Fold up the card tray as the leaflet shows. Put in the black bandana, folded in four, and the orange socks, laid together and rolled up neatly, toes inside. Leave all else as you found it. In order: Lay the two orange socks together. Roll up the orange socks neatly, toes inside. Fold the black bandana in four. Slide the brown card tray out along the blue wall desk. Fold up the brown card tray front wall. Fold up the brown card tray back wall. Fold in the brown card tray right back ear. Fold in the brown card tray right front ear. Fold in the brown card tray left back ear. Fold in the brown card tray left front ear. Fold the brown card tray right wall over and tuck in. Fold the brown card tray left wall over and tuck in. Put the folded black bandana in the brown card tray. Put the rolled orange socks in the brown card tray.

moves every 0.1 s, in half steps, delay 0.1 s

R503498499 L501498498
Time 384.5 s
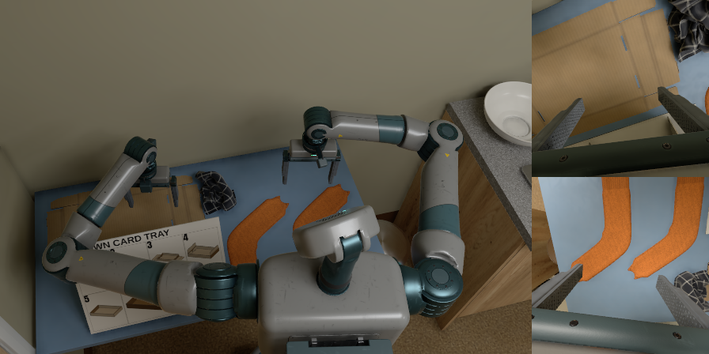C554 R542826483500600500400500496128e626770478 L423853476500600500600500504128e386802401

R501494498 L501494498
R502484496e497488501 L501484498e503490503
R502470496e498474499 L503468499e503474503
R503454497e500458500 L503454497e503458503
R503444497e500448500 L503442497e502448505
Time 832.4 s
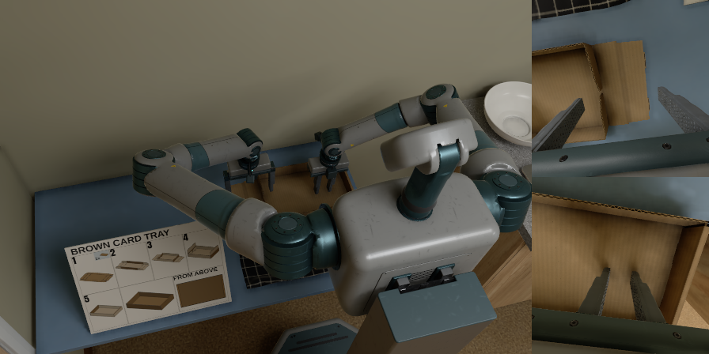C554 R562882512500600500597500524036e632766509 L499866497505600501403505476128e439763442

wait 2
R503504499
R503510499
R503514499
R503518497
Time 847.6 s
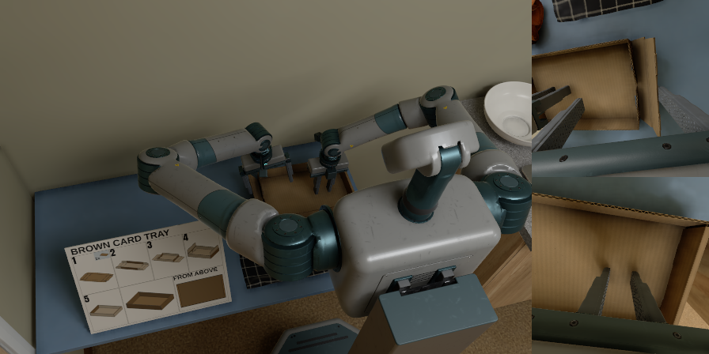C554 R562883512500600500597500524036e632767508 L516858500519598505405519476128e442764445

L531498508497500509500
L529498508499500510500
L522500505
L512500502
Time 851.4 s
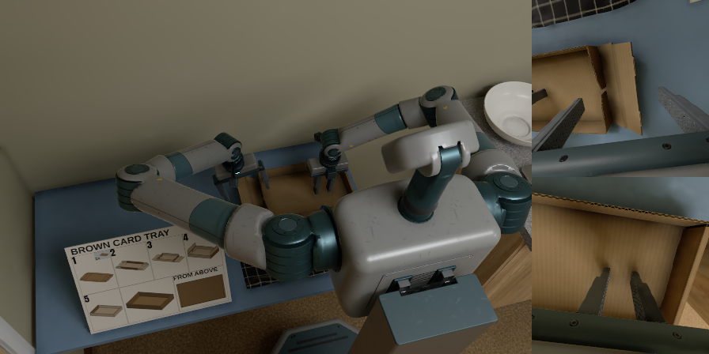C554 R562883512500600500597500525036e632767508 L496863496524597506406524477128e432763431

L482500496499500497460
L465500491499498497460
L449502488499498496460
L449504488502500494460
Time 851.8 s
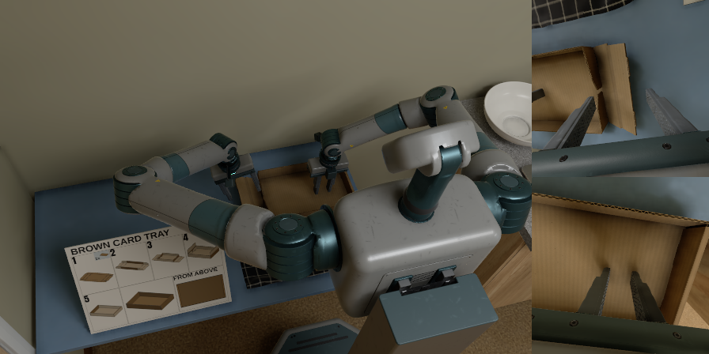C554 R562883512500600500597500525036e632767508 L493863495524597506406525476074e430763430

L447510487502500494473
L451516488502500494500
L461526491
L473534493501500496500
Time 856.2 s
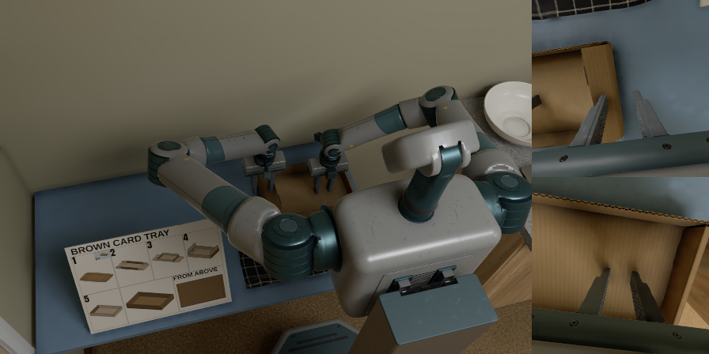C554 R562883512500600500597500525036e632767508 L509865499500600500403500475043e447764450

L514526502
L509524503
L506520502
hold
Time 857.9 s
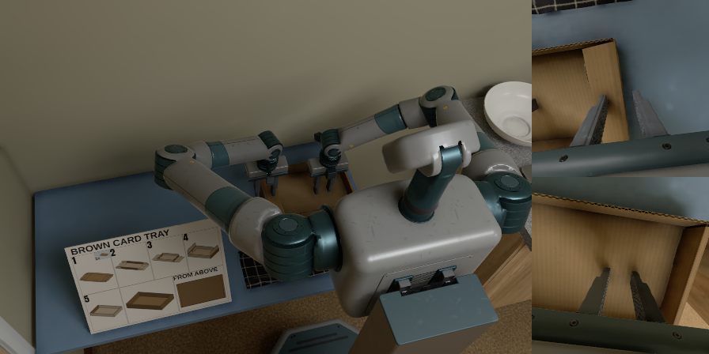C554 R562883512500600500597500525036e632767508 L511872499500600500403500475044e451769451

L498520499
L496518499
hold
hold
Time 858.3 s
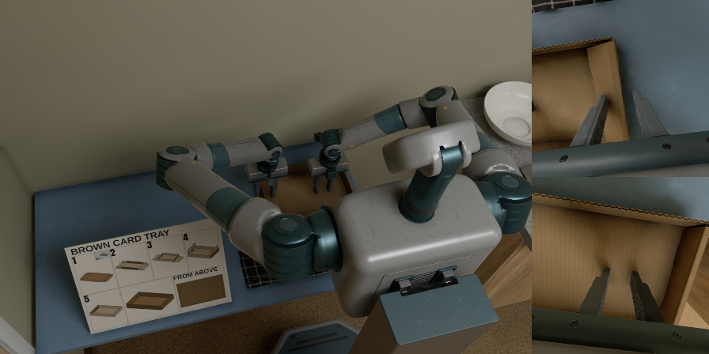C554 R562883512500600500597500525036e632767508 L511874499500600500403500475044e451770451

hold
hold
L501512498499500504492
L503512499497500508500
L501512498497500509500
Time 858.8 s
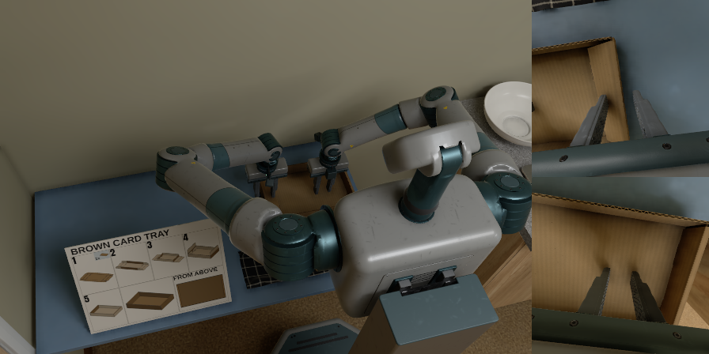C554 R561883513500600500597500525036e632767508 L511874499500600500403500475038e452770451

L503512499497500509500
hold
hold
hold
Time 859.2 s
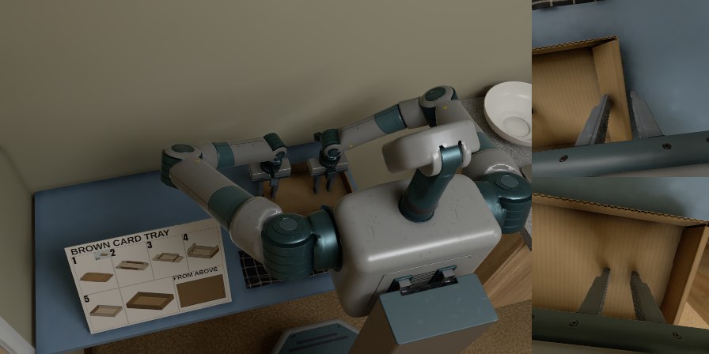C554 R561883513500600500597500525036e631767508 L512875500496600499403496476036e455771454

hold
L496506499498500506494
L498508499497500508500
L498508499497500509500
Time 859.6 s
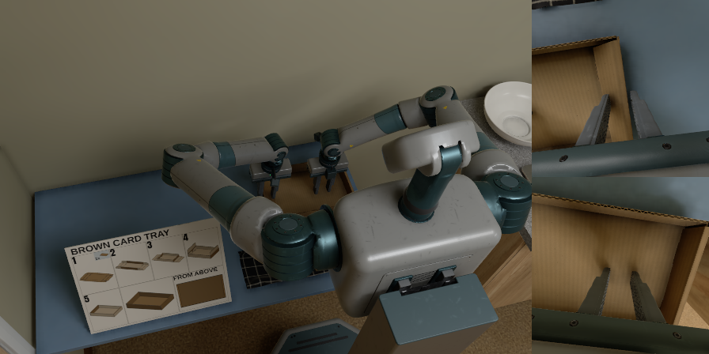C554 R561883513500600500597500525036e632767508 L512876500494600498403494476030e456771455

L496508499497500509500
hold
hold
hold
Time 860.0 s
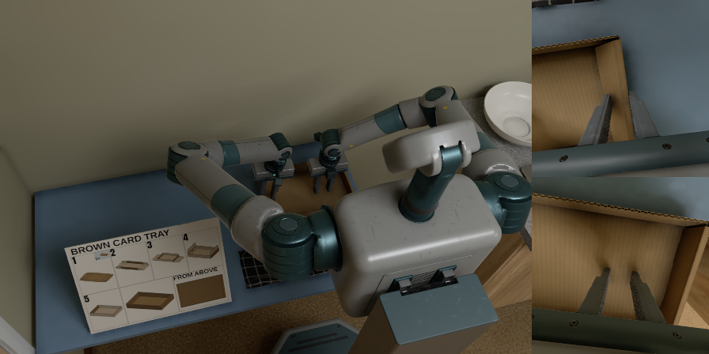C554 R561883513500600500597500525036e631767508 L512876500491600497403490476030e458771456

L494508498498500506494
L494510498497500508500
L494510498497500509500
L498510499497500508500
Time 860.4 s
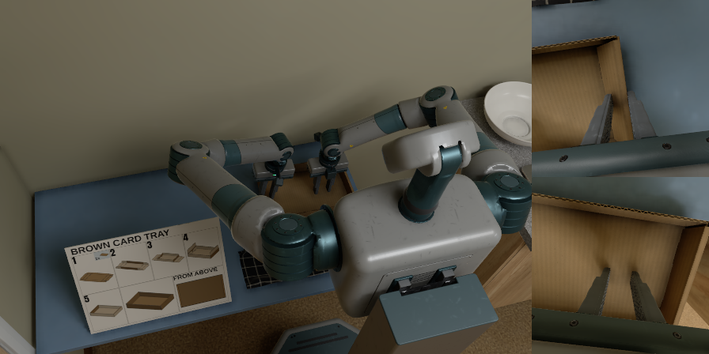C554 R561883513500600500597500525036e631767508 L512876499487599496404487476026e459771457

L498510499498500506500
hold
hold
hold
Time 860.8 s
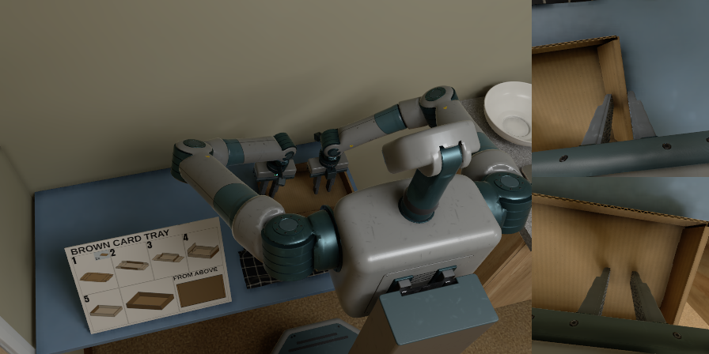C554 R561883513500600500597500525036e631767508 L512876499485599496404484476025e461771458

L498508499500500500490
L498506499
L501506498
L501504498
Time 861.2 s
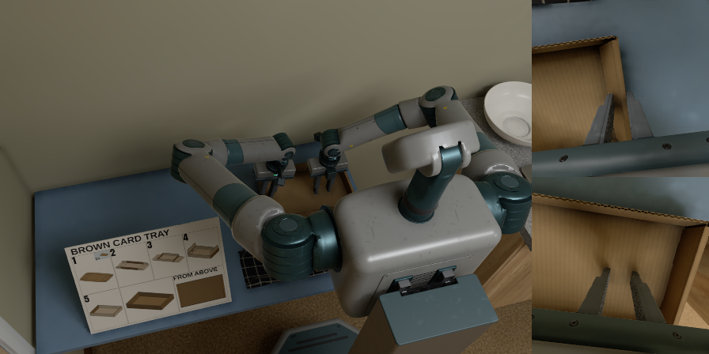C554 R561883513500600500597500525036e632767508 L511876499485599496404485476021e460771458

hold
hold
L500504500500500500490
L498504499501500498500
L498502499501500496500
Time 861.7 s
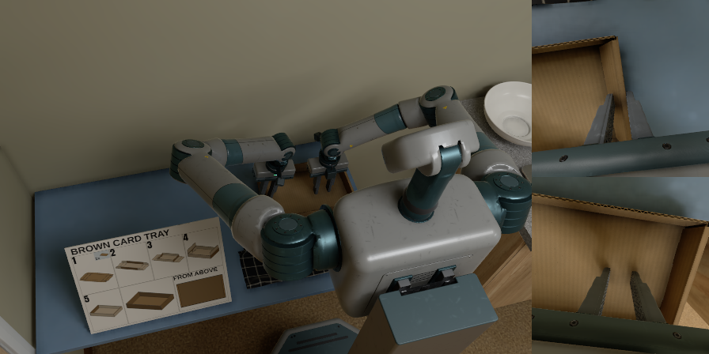C554 R561883513500600500597500525036e632767508 L511876499486599496404485476021e460771458

L498502499501500496500
L496502499501500496500
L496500499502500494500
L496500499502500494500
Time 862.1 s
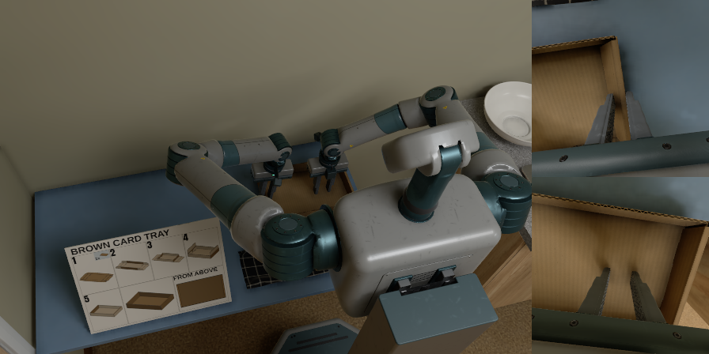C554 R561883513500600500597500525036e632767508 L511876499491600497403490476019e456771455

L496500499502500494500
L494500498502500494500
L494500498502500494500
L494500498502500494490
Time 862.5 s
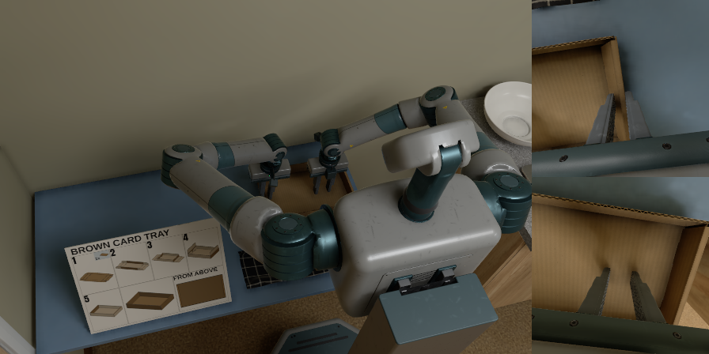C554 R561883513500600500597500525036e632767508 L511876499496600499403496476018e454771453

hold
hold
hold
hold
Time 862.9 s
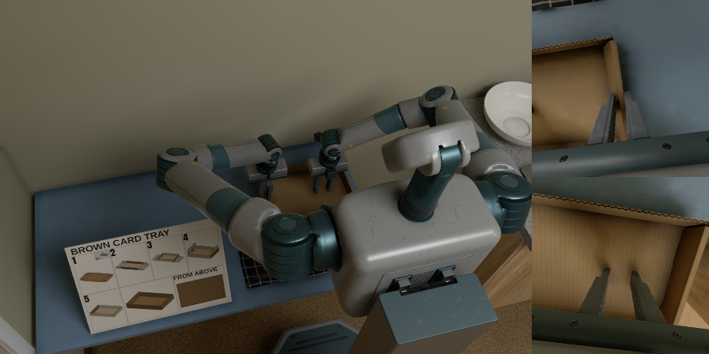C554 R561883513500600500597500525036e632767508 L511876499501600500403501476015e452771451

hold
L498502499499500502500
L498502499500500500500
L498502499501500496500
L498502499502500494500
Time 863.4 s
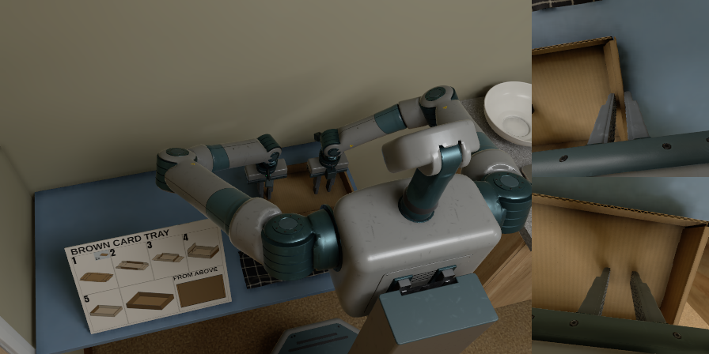C554 R561883513500600500597500525036e632767508 L511876499502600500403501475015e451771451

L500502500503500492500
L500502500503500491500
L500502500503500491500
L502502501503500491500
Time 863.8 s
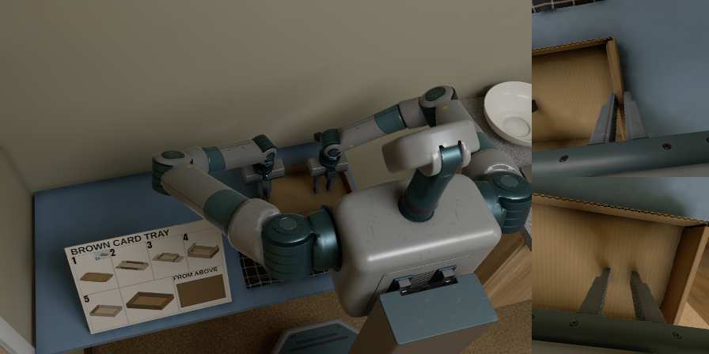C554 R561883513500600500597500525036e632767508 L511875499507600501403507476013e449771448

L502502501503500491500
L503502499503500492500
hold
hold
